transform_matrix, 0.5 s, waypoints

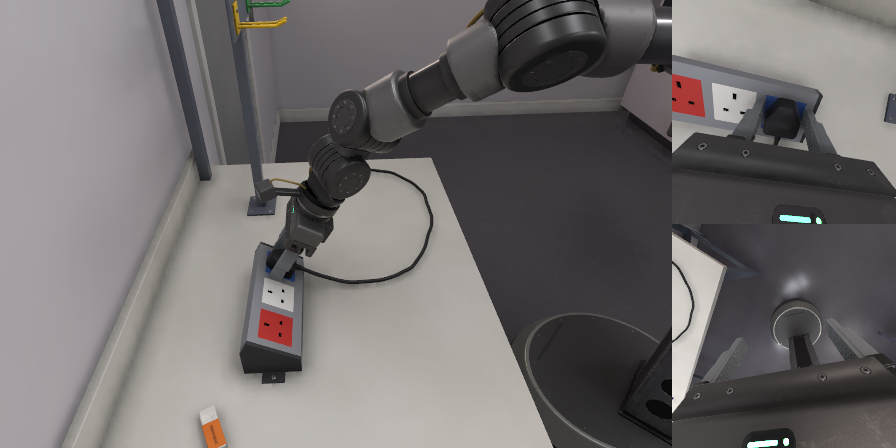R 456 31 1125, 0 0 -100, 0 -100 0, 110. L 529 754 915, 36 36 -86, 71 -70 0, 54. Camera 75 1091 1428, 54 -57 -62, -74 -68 -2
right matrix: 1.000 0.001 0.000 0.456 0.001 -1.000 -0.001 0.031 0.000 0.001 -1.000 1.125; gripper: 0.110
left matrix: 0.607 0.710 0.357 0.529 0.615 -0.704 0.356 0.754 0.504 0.003 -0.864 0.915; gripper: 0.054

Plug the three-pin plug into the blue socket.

right matrix: 1.000 0.000 0.000 0.456 0.000 -1.000 -0.001 0.030 0.000 0.001 -1.000 1.125
left matrix: 0.607 0.710 0.356 0.524 0.615 -0.704 0.356 0.750 0.504 0.003 -0.864 0.926; gripper: 0.066
